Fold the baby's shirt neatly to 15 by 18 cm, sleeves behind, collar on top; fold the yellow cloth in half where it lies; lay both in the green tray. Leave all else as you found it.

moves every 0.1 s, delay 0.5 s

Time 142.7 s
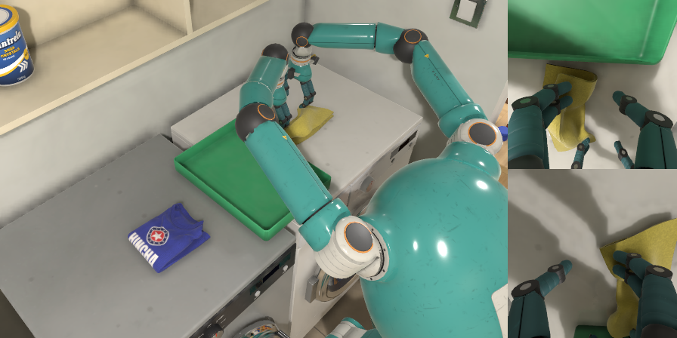C546 R530740563495600505572507431060t500461645i512538647m488538647e603677538 L510737528497600507428493569059t500539645i512462647m488463647e499672450

R500503500
R500503500
hold
hold
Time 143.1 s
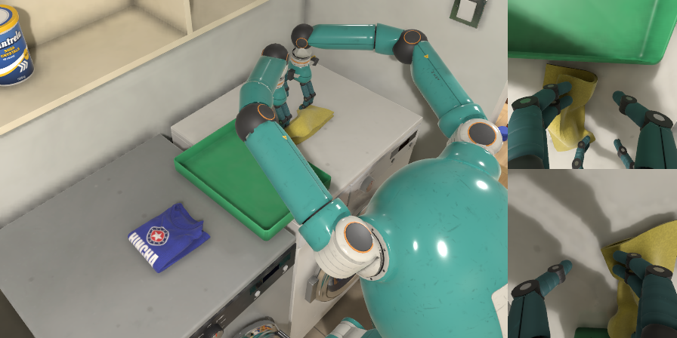C546 R529741563495600505572507431060t500461645i512538647m488538647e603678538 L510737528497600507428493569059t500539645i512462647m488463647e499672450

R500501500 L500503500
L500505500
R500502500i500500499 L499507501
L499506501
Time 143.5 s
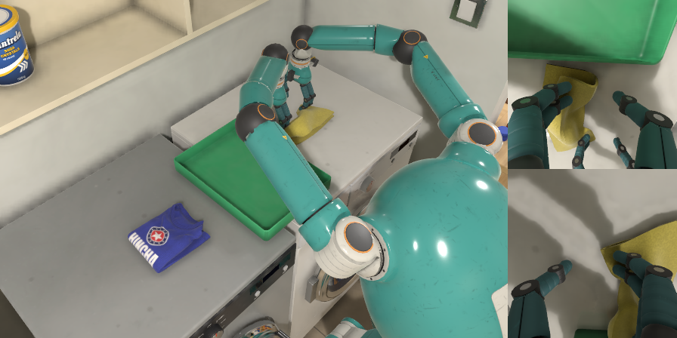C546 R529742563495600505572507431060t500461645i512538647m488538647e603678538 L510737528497600507428493569059t500539645i512462647m488463647e499672450

R499502501 L499506502
L498505503
R500502500 L495504504
Ri500499501 L494503506
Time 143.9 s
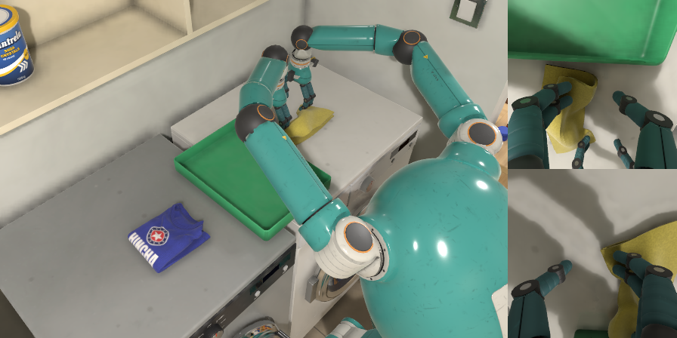C546 R529743563495600505572507431060t500461645i512538647m488538647e603678538 L510738528497600507428493569059t500539645i512462647m488463647e499672450

L493503507
Rm500501500 L493503507
L493503507
L494503507
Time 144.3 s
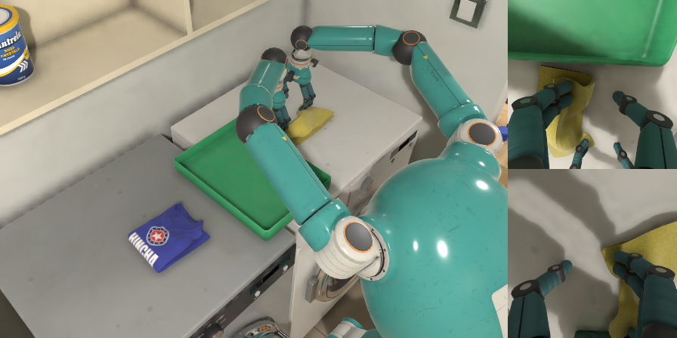C546 R529743563495600505572507431060t500461645i512538646m488538647e603679538 L509741529497600507428493569059t500539645i512462647m488463647e499674451

L494502506
L494501506
L494502506
L495502505
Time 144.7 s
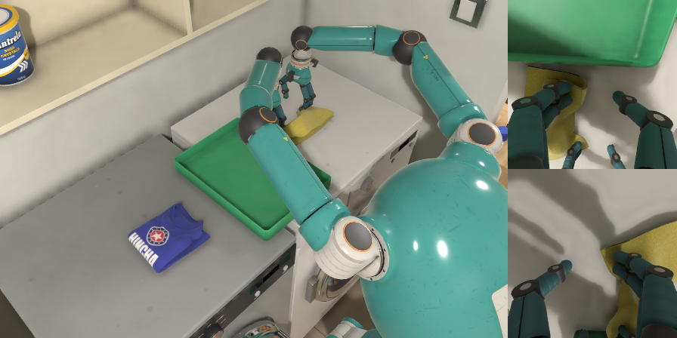C546 R529743563495600505572507431060t500461645i512538646m488538647e603679538 L506742532497600507428493569059t500539645i512462647m488463647e500677453

L495501504
L496501504
hold
Ri500500501m500502500
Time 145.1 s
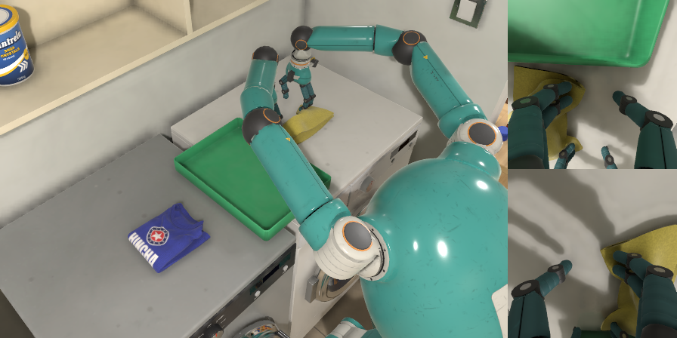C546 R529743563496600505572507431060t500461645i512538646m488538646e603679538 L503743534497600507428493569059t500539645i512462647m488462647e502679455

hold
hold
R500503501
L500501501
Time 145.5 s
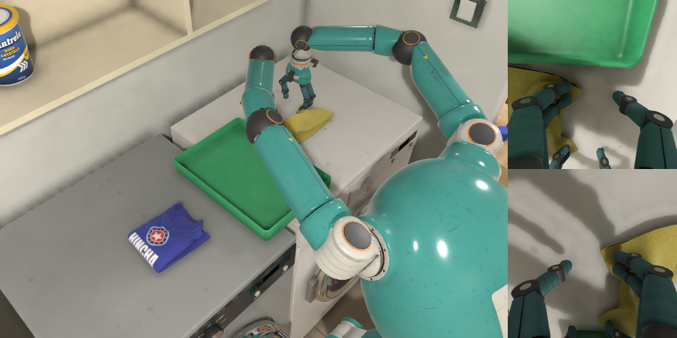C546 R529743563496600505572507431060t500461645i512538646m488538646e603679538 L501743536497600507428493569059t500539645i512462647m488462647e504681457

R500502500 L500502501
L500503501
L499503500
L499503500
L499503501
Ri500500499m500501501 L500503501
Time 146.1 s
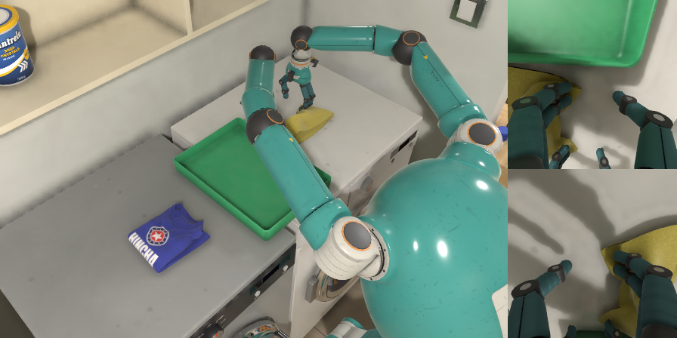C546 R529743563496600505572507431060t500461645i512538647m488538646e603679538 L501743537497600507428493569059t500539645i512462647m488462647e504682457

R500503501
R501503502 L499503500
R502502504
R503502505i500500501m500502500 L499502500
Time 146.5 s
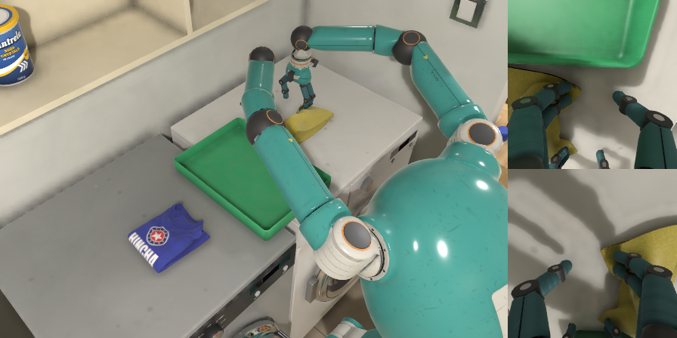C546 R529743563496600505572507431060t500461645i512538647m488538646e603679538 L501744537497600507428493569059t500539645i512462647m488462647e504682457

R504503505 L499503499
R504503505i500500501 L498503499
R504502505
R505503505 L498503499
R505503505 L498503499
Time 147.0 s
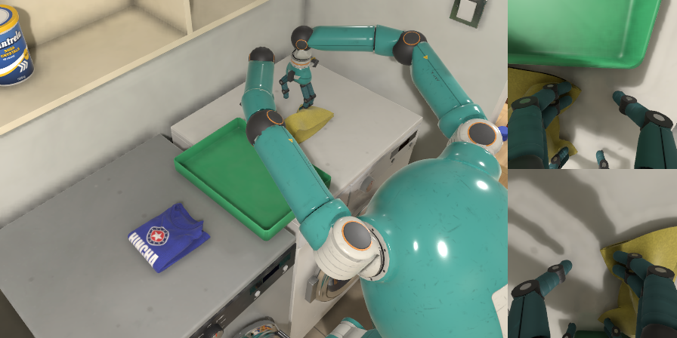C546 R530743563495600505572507431060t500461645i512538646m488538647e603679538 L501744537498600507428493569060t500539645i512462647m488462647e504682458

R505503506 L498503499m500499500
R505503507 L498503499
R506503506 L498503499
R506503506 L497503499m500499500
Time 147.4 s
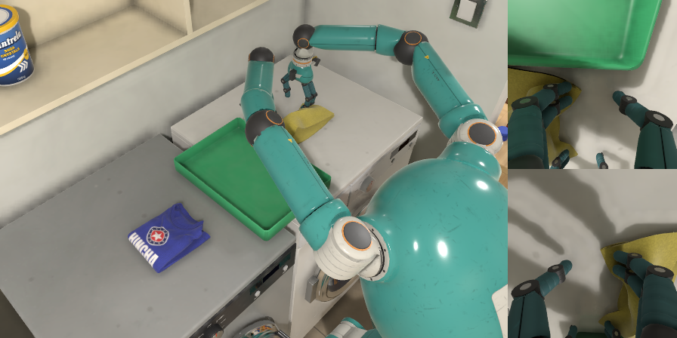C546 R531743565495600505572507431060t500461645i512538646m488538647e604679539 L501745536498600507428493569059t500539645i512462646m488462647e504682457

R505503506
R505503506 L498503499
R506503506i500499500 L498503498
R506503506 L497503498m500498500
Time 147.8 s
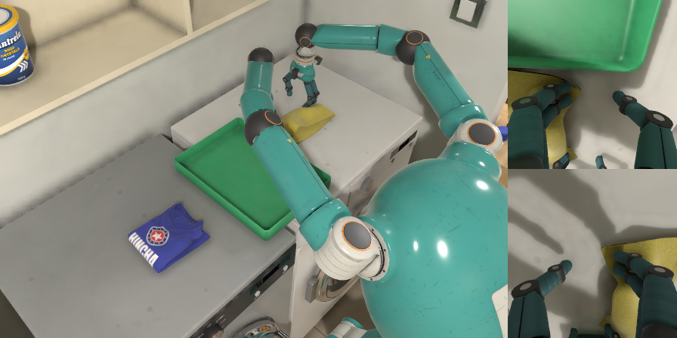C546 R533743566495600505572507431060t500461645i512539647m488538647e606679539 L501745536498600507428493569059t500539645i512462646m488462647e503682457

R505503506i500498500
R505504506 L497504499
R505504506i500499501m500503500 Lm500497501
R505503505i500499501
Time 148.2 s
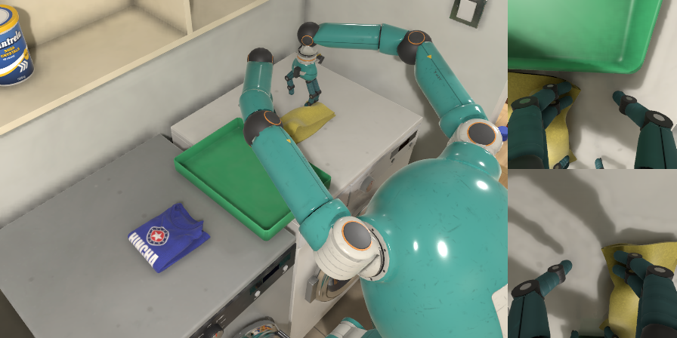C546 R535743568495600504572507431060t500461645i512539647m488538647e607680540 L500745536498600508427493568059t500539645i512462646m488463646e503682456

hold
Lm500497501
hold
Li500501501m500496501
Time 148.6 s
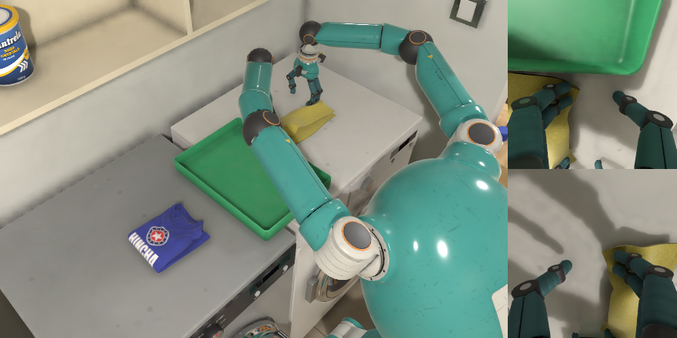C546 R536743570495600504572507431060t500461645i512538646m488537647e608680540 L500745535498600508427493568059t500539645i512462646m488463646e502682456

R502501503 L498501498
R502496503m500504501 L498496498
R501491502 L498491499i500502500
R500487500i500500499 L499486500
R501484498i500501499m500498500 L502483499i500500499m500501499
R501482497 L505482498m500502499
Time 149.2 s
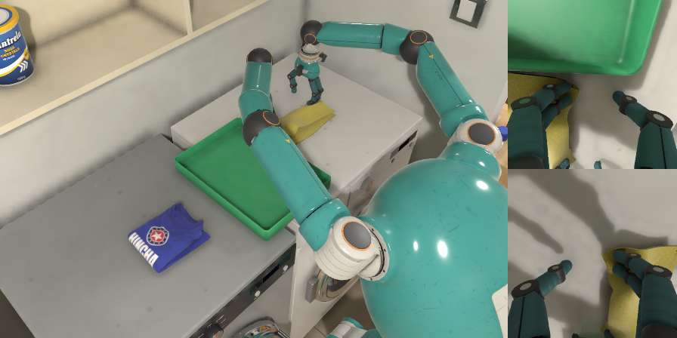C546 R537743570495600504572507431059t500461645i512538647m488538646e609680540 L500745535498600508427493568060t500539645i512461647m488463647e502682456

R503482494 L508482496500501500500
R505483491 L512482495m500501500
R506485489e510488498 L514484493
R506487487 L514487492499500500500
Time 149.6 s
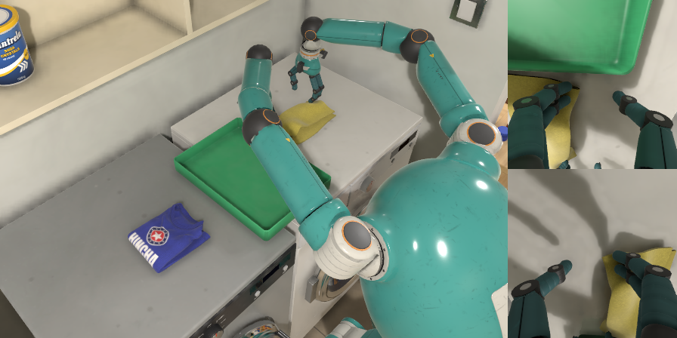C546 R537740571495600505572507431061t500461645i512537647m488541647e609679540 L499741535497600507428493569061t500539645i512463647m488459647e502680456

R507490487499500499500 L513491491498500499500
R507492488499499498500 L513493491
R506494488499500498500 L512495492499500499500
R505496489499500499500 L511496492499500499500
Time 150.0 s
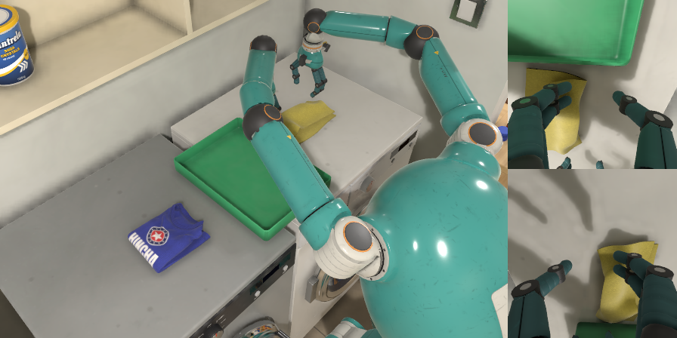C546 R538732569495600505572507431060t500461645i512538646m488539647e611675540 L502733534497600508428493569060t500539645i512462646m488461646e503675454

R504498492 L507497494499500499500
R502499497499500500500 L503499498
R500500500
hold
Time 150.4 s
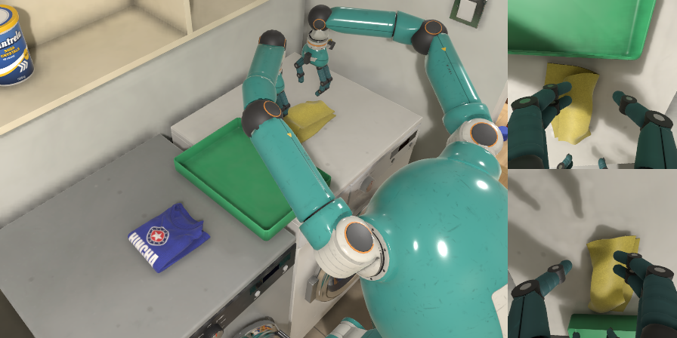C546 R541727563496600505573506431060t500461645i512538646m488539647e615671539 L509728530498600506428494569060t500539645i512462646m488462647e502670452

hold
L505500498501502500500
L510501497502504501500
L512500497503505502500
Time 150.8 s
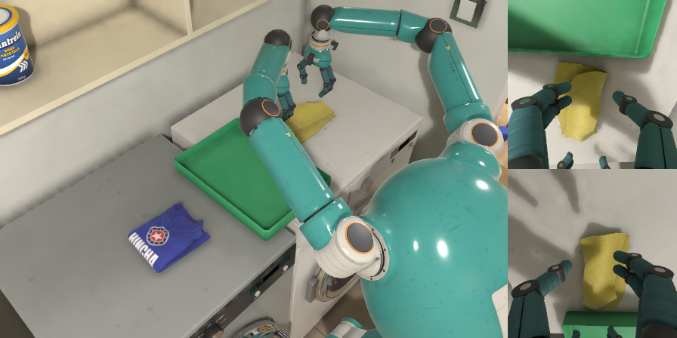C546 R543726559497600504573505431060t500461645i512538646m488539647e617670539 L512727527499600505428496569060t500539645i512462646m488462647e501669450

L514501496504506502500
L515501496504507502500
L516502496505508502500
L517503496505509502500
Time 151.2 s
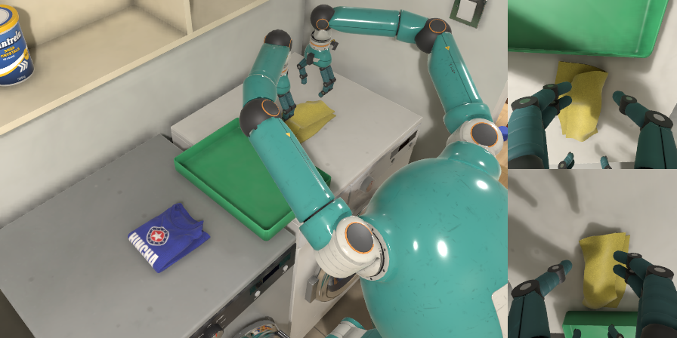C546 R543726560497600503572504431060t500461645i512538646m488539647e617670539 L512727527499600505428496570060t500539645i512462646m488462647e501668450

L517504497505509502500
L516505498506510503500
L515506498506510503500
L513506499506510502500
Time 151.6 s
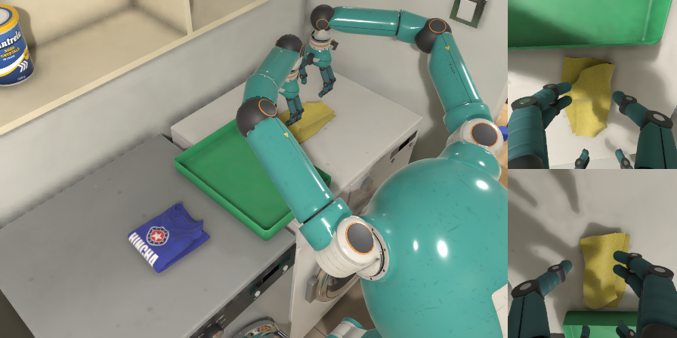C546 R543726560497600503573504431060t500461645i512538646m488539647e617670539 L519727526497599511436490576060t500539645i512462646m488462647e499666447

L512506501506510502500
L510507502506510503500e500497498
L508508503506510504500
L506510504505509504500
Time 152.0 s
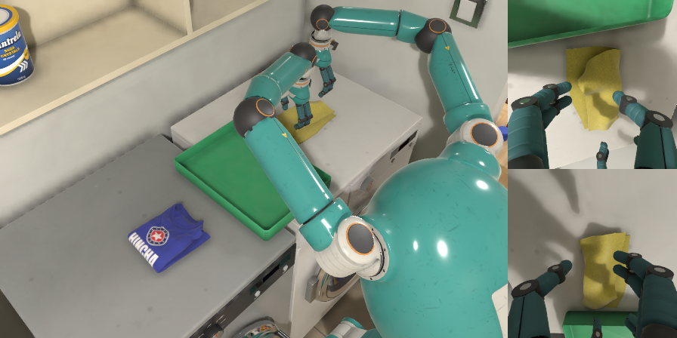C546 R543726560497600503572504431060t500461645i512538646m488539647e617670539 L525729525495598519446482582060t500539645i512462646m488462647e498664445

L504512504504507504500
L503512504504506504500
L502511504504506503500
L502510503503505503500
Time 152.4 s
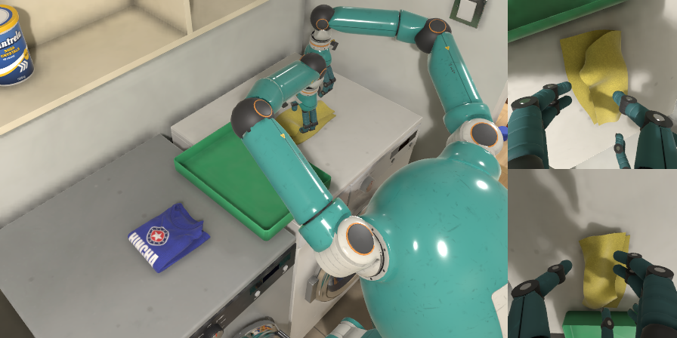C546 R543726560497600503572504431060t500461645i512538646m488539647e617670539 L531731525495596529461472587060t500539645i512462646m488462647e497663444

L501508502503504502500
L501505501
hold
hold
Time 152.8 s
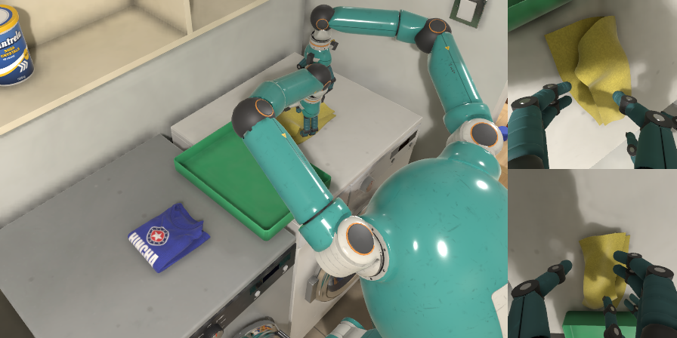C546 R543726560497600503572504431060t500461645i512538646m488539647e617670539 L534736527493593536474463589060t500539645i512462646m488462647e498664445

L499501503500500501500
L499502506
L499502507
L499501507
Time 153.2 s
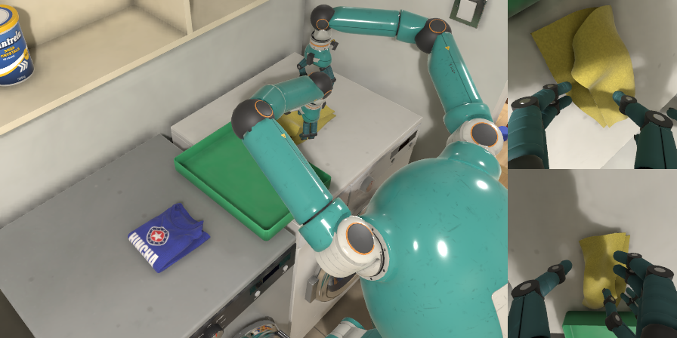C546 R543726560497600503573504431060t500461645i512538646m488539647e617670539 L534740528493591542482458589060t500539645i512462646m488462647e497665445

L498500507
L497500507
L496500507
L495500508
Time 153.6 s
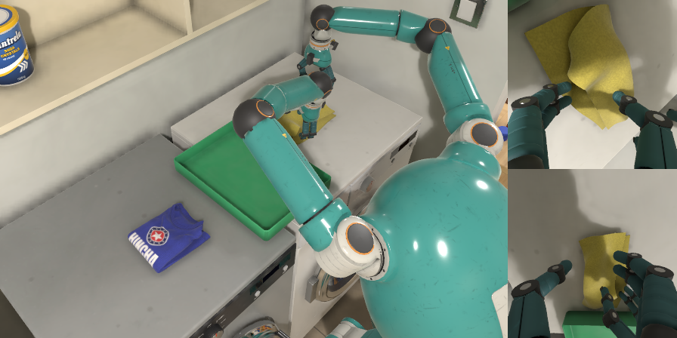C546 R543726560497600503572504431060t500461645i512538646m488539647e617670539 L534740530492591541482458589060t500539645i512462646m488462647e498666446

L495500508
L495500506
L494498503
L493497500
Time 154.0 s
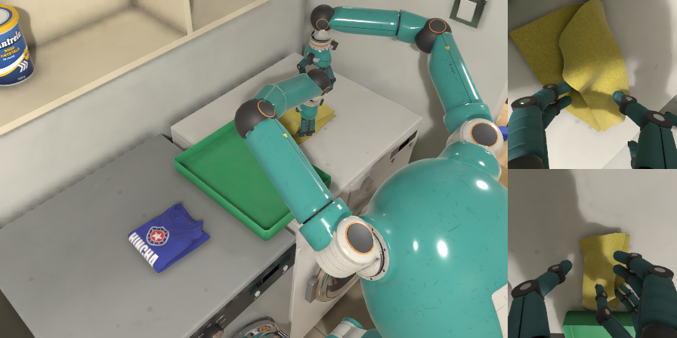C546 R543726560497600503572504431060t500461645i512538646m488539647e617670539 L533741533492591541482458589060t500539645i512462646m488462647e499667448

L492496498
L491495497
L492494496
L493494496
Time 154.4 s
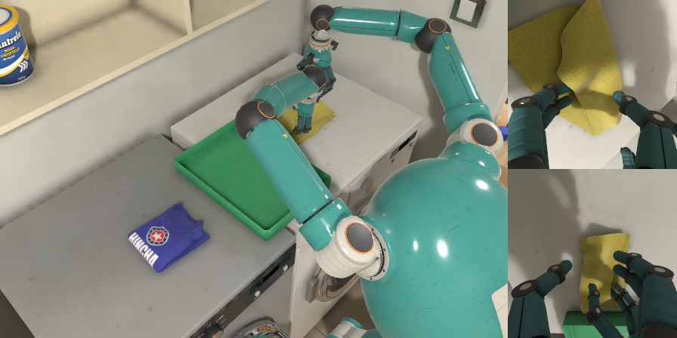C546 R543726560497600503572504431060t500461645i512538646m488539647e617670539 L531741536492591541482458589060t500539645i512462646m488462647e499669449

L493494496
L494494496
L494494496
L493494497
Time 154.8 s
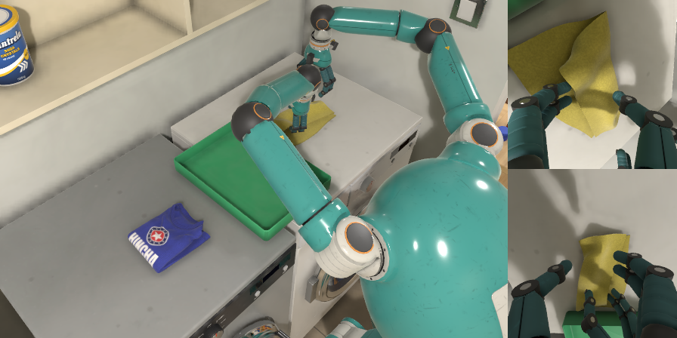C546 R543726560497600503573504431060t500461645i512538646m488539647e617670539 L527739535492591542482458589060t500539645i512462646m488462647e497668447

L494494497
L495495496
L495495496
L495496496
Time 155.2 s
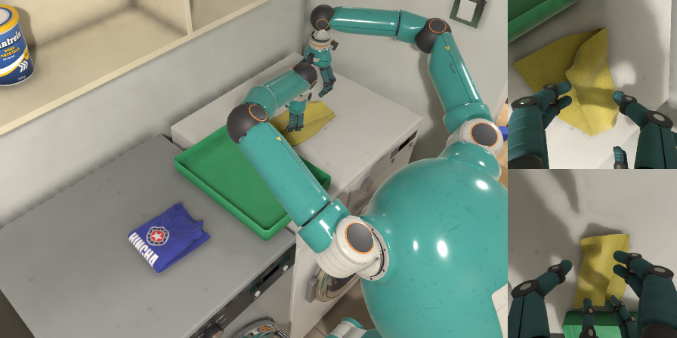C546 R543726560497600503572504431060t500461645i512538646m488539647e617670539 L524736533492591542482458589060t500539645i512462646m488462647e495667444

L495496495
L496496495
L496496496
L497497496e500494496
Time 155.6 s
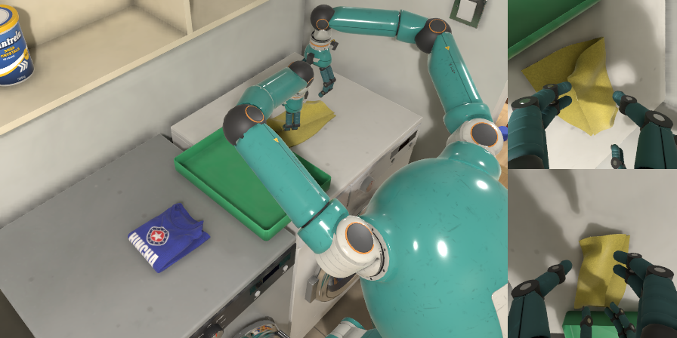C546 R543726560497600503572504431060t500461645i512538646m488539647e617670539 L522733532492591542482458589060t500539645i512462646m488462647e493666442

L498498498e501495498
Le500500500
hold
hold
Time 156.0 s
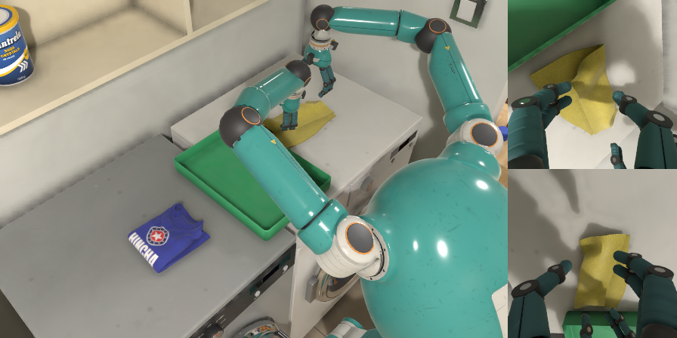C546 R543726560497600503572504431060t500461645i512538646m488539647e617670539 L520732530492591542482458589060t500539645i512462646m488462647e491665439

L499499500498503501500m500501500
L499500501496505501500t500499500
L498501502495506501500i500501500
L497501502495508502500
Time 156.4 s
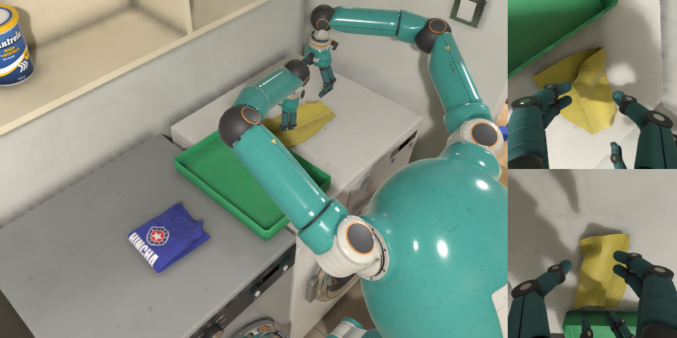C546 R543726560497600503572504431060t500461645i512538646m488539647e617670539 L519731529492591542482458589060t500539645i512462646m488462647e491664438

L498500502495509502500t500496500i500503500m500503500
L498500502494509502500t500498500i500502500m500502500
L498501502493510503500t500495500i500504500m500504500
L498502502493510503500t500499500i500500501m500501500
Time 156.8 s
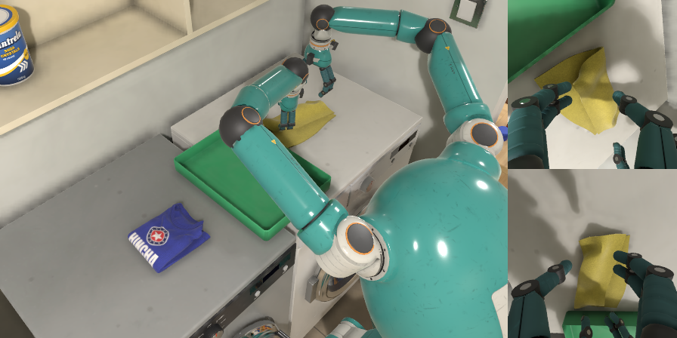C546 R543726560497600503573504431060t500461645i512538646m488539647e617670539 L518731529493592538487461591059t500539645i512462646m488462647e491664439

L498502502493511502500i500501500m500501500
L498503502493511502500i500501500m500501500
L498504502492511503500
L499504501492512503500t500499500
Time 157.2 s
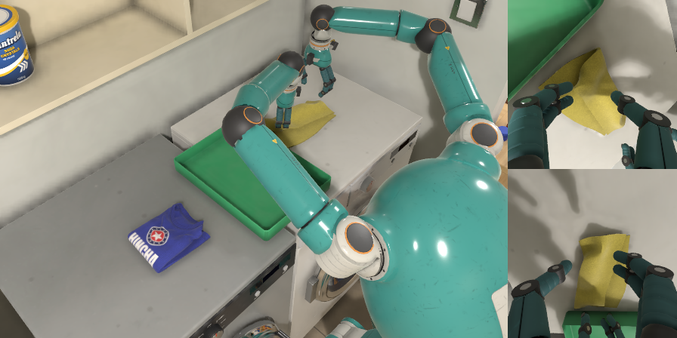C546 R543726560497600503572504431060t500461645i512538646m488539647e617671539 L517731530495595531501469595055t500536646i512464646m488464647e492667442

L499503501492512503500t500496499i500503499m500503499
L499504501492511503500t500498500i500502500m500502500
L500505501493511503500t500496500i500504500m500504500
L500506501493511502500t500500501i500501500m500502500
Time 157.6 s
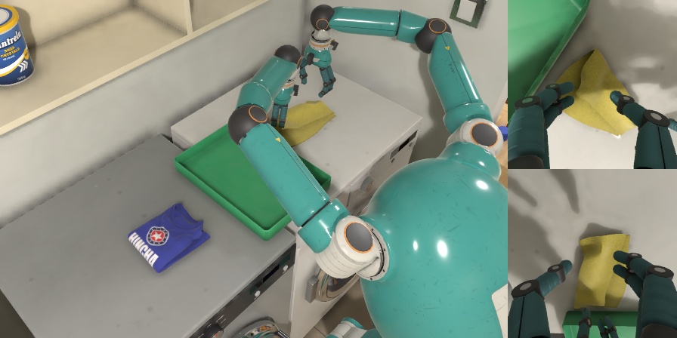C546 R543726560497600503572504431060t500461645i512538646m488539647e617671539 L516732530496597522516478596052t500535646i512465647m488465647e495670446

L500507501493510501500t500496500i500502500m500502500
L500510501494509500500t500501500
L500512501495508500500
L500512500495508500500t500501500
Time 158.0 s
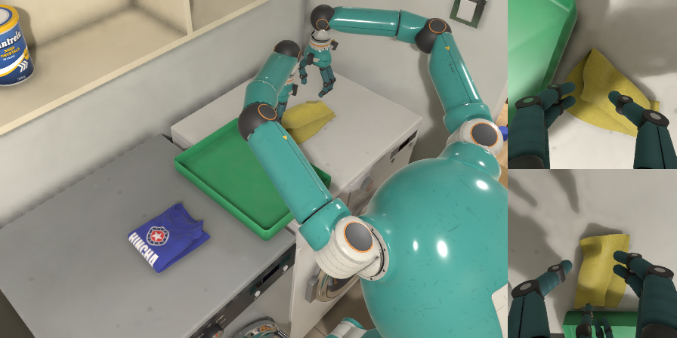C546 R543726560497600503572504431060t500461645i512538646m488539647e617671539 L516734530495599510536493593048t500532645i512468646m488468646e500673451

L501511500496507500500
L501510500496506500500
L500506500
hold
